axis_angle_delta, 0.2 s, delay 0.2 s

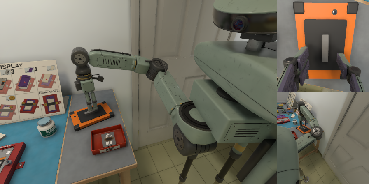R 656 -249 85, 0 0 -100, 53 -85 0, 54. Base. Camera 428 306 495, -3 -85 -52, -100 2 1

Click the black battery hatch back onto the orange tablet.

position: -2.6 1.5 6.6; rotation: -0.28 0.67 -0.69 0.1; gripper: 7.0
